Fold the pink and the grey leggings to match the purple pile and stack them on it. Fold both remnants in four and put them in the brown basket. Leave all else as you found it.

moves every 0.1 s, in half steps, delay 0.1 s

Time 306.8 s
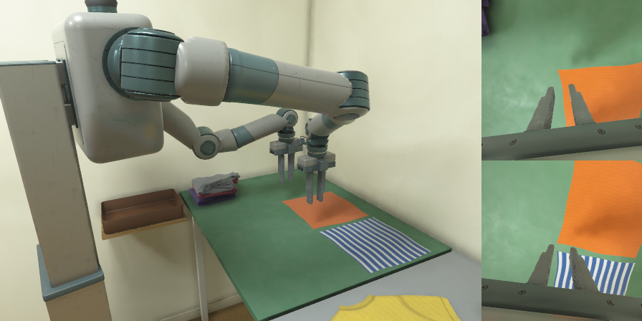C519 R563633516500600500590500543032e561527440 L543633564500600500590500543029e464580533

R498550499e497558505 L498550499e508546503
R497542500e498554503 L497544498e508546503
R498530499e500542503 L497530498e507538505
Le507522505
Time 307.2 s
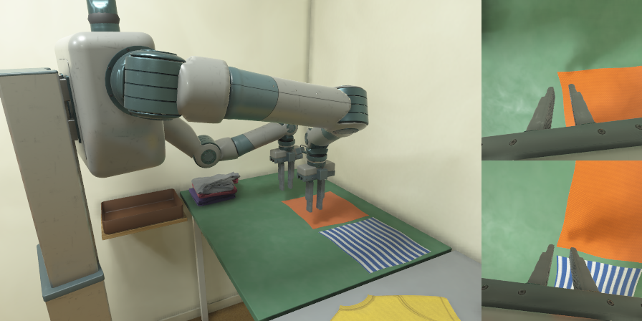C519 R563640516500600500590500543032e561535440 L543640563500600500590500543029e464588533

R498504499
hold
hold
hold
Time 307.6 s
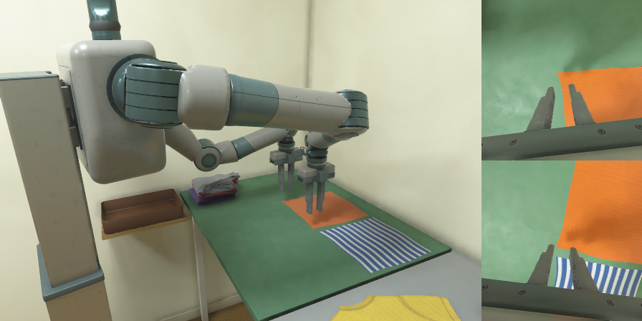C519 R564641516500600500590500543032e562536439 L542641563501600500590500543029e464589533

R497506500 L500506503
R500518503500502500500 L503518507502502501500
R501530506500504500500 L505528511502504501500
R503536507500506500500 L505536511502506501500
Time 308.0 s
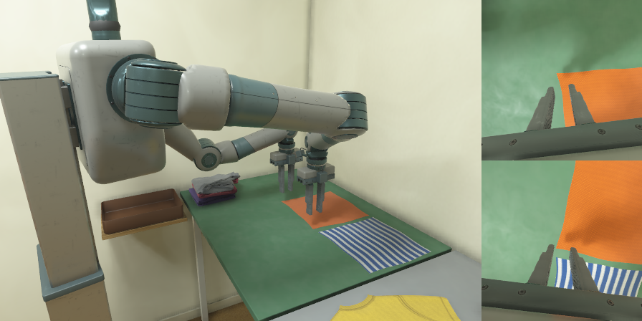C519 R564643517500600500591500542032e561538440 L543643564500600500591500542029e464589533

R500540507 L503538510500506500500
R499540504500506500500 L501540508500506500500
R500540503 L501540506
R499540502 L500540503
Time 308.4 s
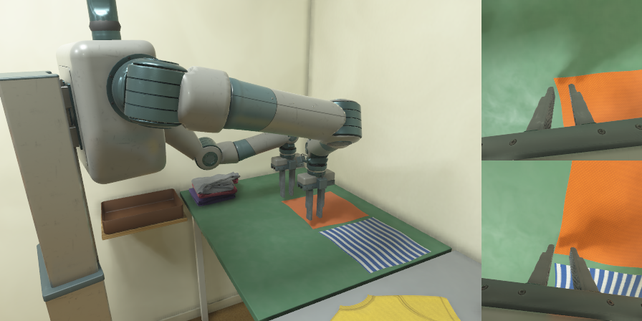C519 R564650518500600500592500539032e559543442 L544650566500600500592500539029e465588534

R497540500 L500540500
R498540499 L500542500
R497536498 L498536499
R498526499 L498526499
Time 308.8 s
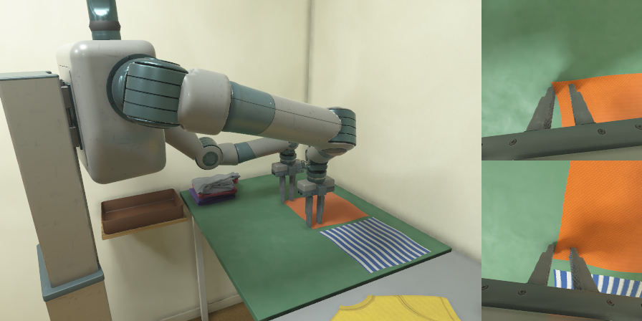C519 R564656518500600500592500539032e557547444 L544656566500600500592500539029e465588533

R497518498 L496518499
R498514499500500500497 L496514499
R498510499 L496510499
R497508498
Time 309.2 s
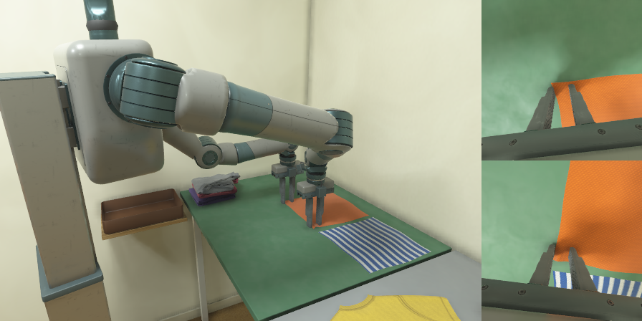C519 R564656518501600500592499539029e556548444 L544656566500600501592500539029e466587533

L497508498
R497506498 L497506498
R497504498
hold
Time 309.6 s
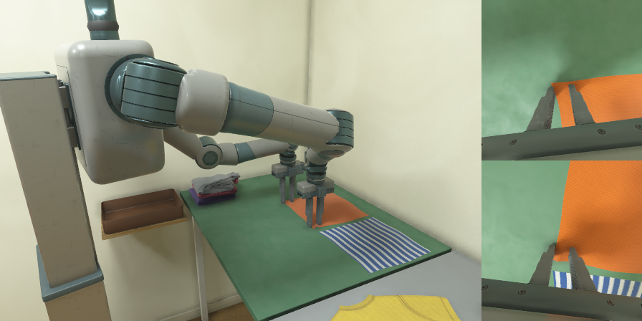C519 R564656518501600500592499539029e556548444 L544656566500600500592500539029e466588533

L496504499
hold
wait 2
R497504498499500502497 L498504499500500500497
R500502497
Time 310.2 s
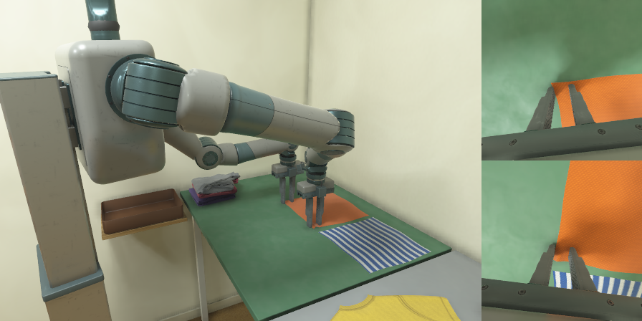C519 R564656518501600500592499539029e556547444 L544656566500600500592500539028e465588533

R501504498499500502496 L500504500500500500497
R503504500 L502504501
R503504500500500500497 L502504501499500502496
R504504501 L503504502
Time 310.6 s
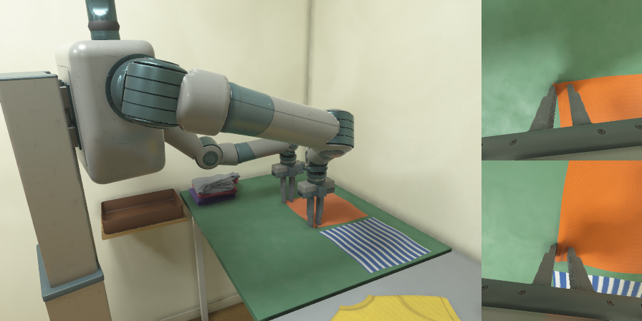C519 R565656518500600500592500539020e556548444 L545656566500600500592500539020e466587533

R503504500500500500496 L502504501500500500497
R504504501 L503504502
R503504500500500500497 L502504501500500500497
R504504501 L503504502
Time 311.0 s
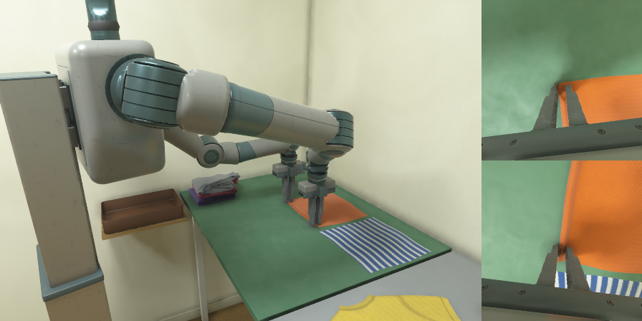C519 R566656519500600500592500539013e556548444 L545656567500600500592500539014e467586534

R503504502500500500494 L503504502500500500493
R504504501500500500494 L504504501500500500493
R502504501499500502495 L503504500500500500495
R502506501
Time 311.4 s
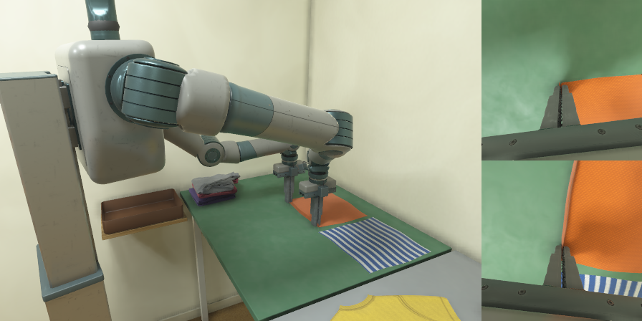C519 R566656519500600500592500539003e556548444 L546656567500600500592500539002e468585534

L500504500
R498504499500500500500
L498506499
hold
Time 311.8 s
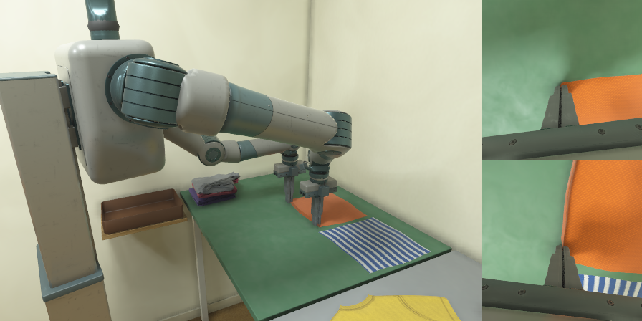C519 R567656519500600500592500539002e555548445 L547656567500600500592500539001e468584534

hold
R492492494 L491492496
R484482491 L482482490
R469472485 L467472484
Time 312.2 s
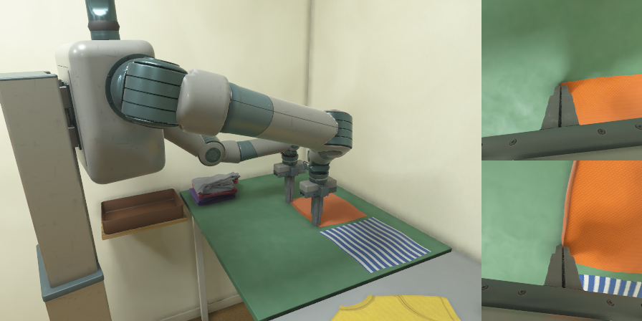C519 R566656519500600500592500539002e556548444 L546656567500600500592500539001e467586534

R456466479 L454466478
R442468471 L438468474
R431476469 L429476469
R425484467e514486480 L421484467
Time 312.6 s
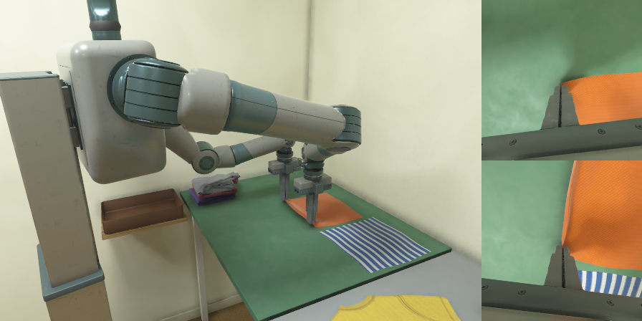C519 R558651515500600500592500539002e560544440 L538651564500600500592500539001e459594532

R421490467499498502500e510488485 L419490463499498502500
R419492465e508490489 L416492463
R419494463 L414494462
R419496463500498500500 L416496463
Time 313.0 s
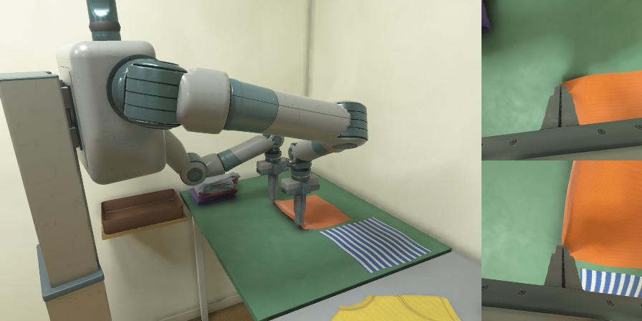C519 R546650510500600500592500540002e562542437 L526650558500600500592500540001e448603528

R419496463 L417498461500498500500
R420498464 L419498465e428534501
R422498465499498502500 L419498465e415524541
R422500465 L419498465500498503500e406512571
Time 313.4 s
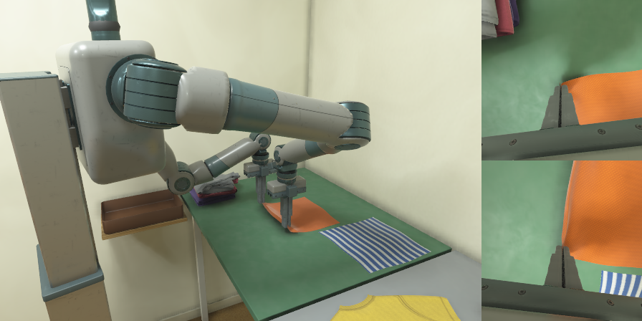C519 R534649505501600500592499540002e562542435 L513649552501600501591499540001e436610527

R422500465499498502500 L418500464e407504577
R422498465 L417500461e411500567
R422498465500498500500 L417500461497498500500e415498555
R423498463 L420500461497498500500e419498546
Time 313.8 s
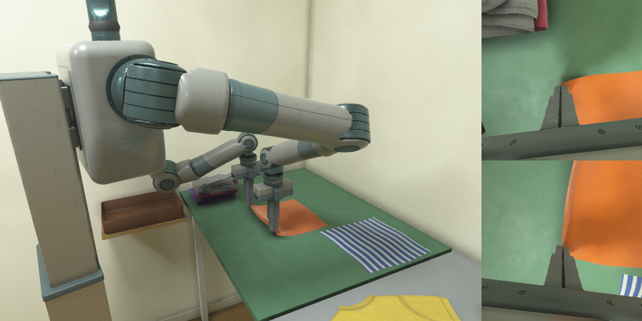C519 R522649499500600500591500541002e562543435 L501649547500600501591499541001e421611537

R425498464500498500500 L420500464e423498536
R428498467499498502500 L425500464e431498529
R433498470 L430500468e438500522
R444500475499498502500 L443498473499498502500e452500516
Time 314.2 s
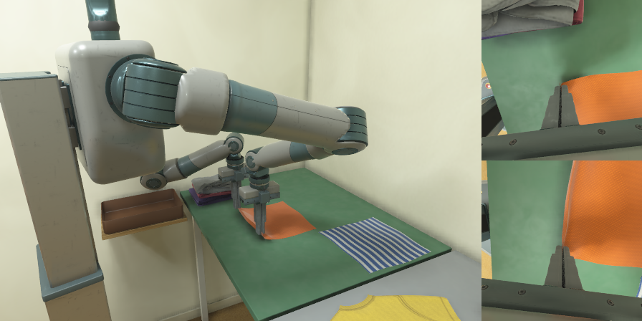C519 R511649494500600500591500542002e561545436 L489649541500600501591499542001e409611542

R456500479 L456498479e463500511
R473498486 L473498486
hold
L493500495
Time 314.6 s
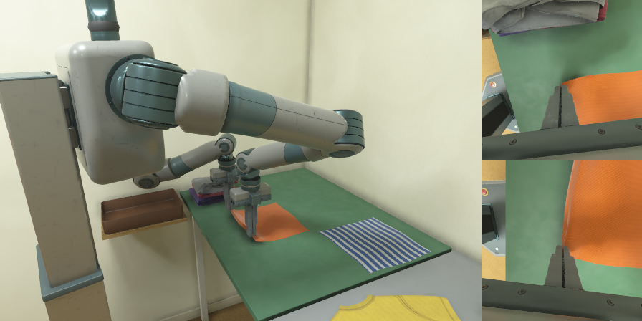C519 R506649492500600500591500542002e560547437 L484649539500600501591500542001e404611543

hold
hold
R503488500 L504488501e509490519
R509476501 L510474502e516478536
R520460507503498500500 L521458508e530464555
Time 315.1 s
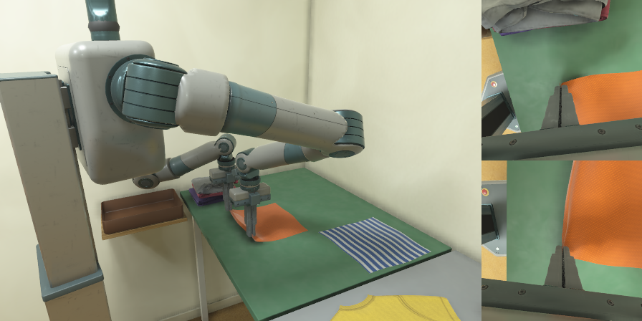C519 R506649492500600500591500542002e560546437 L484649539499600500591500543001e405610545

R529450511 L531448512498500499500e540454565
R538448515 L538448515497500500500e550452564
R546452518499500502500 L546450518e557452557
R552458520498500503500 L551456521498500503500e564454548
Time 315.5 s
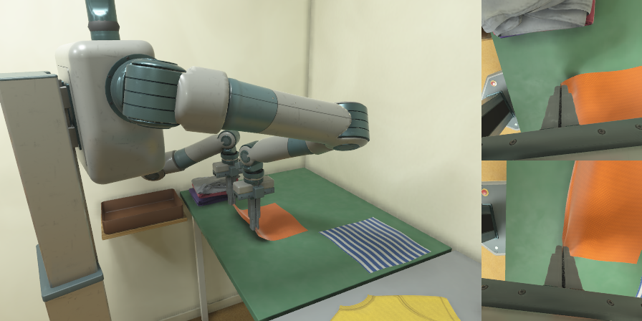C519 R511642494500600501590500543002e563540435 L488642541500600500591500542001e411603555

R559460524498500503500 L557460523497500505500e570452539
R563466525498500506500 L563466525497500505500e573448539
R567472527 L566472524497500505500e573444539
R567482527498500506500 L567480527497500505500e571440538
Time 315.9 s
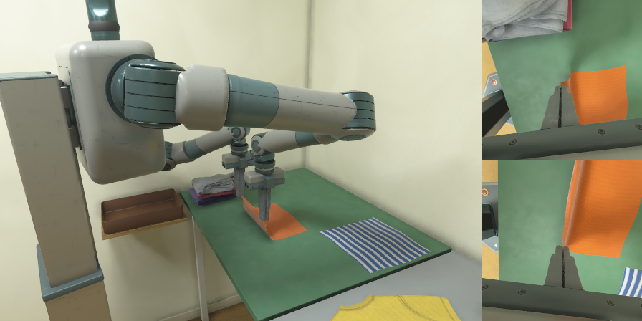C519 R520636498497600499590503543002e565534433 L498636545497600498591503542001e422595561

R567490527497500508500 L567490527497500508500e571438535
R567500527497500508500 L567500530497500508500e571434535
R568510528496500509500 L567510530496498509500e573430532
R567520527496500509500 L565518529496498509500e572434523
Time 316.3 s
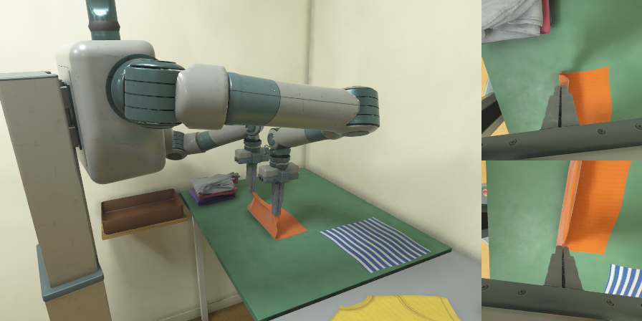C519 R530635502493600497590507543002e565534432 L508635549493600497590508542001e433585567

R562526526496500509500 L562524526496498509500e571448506
R556532525496500509500 L558532526496500509500
R550538523496500509500 L553538522496500509500
R545548519495500511500 L546546522495500511500
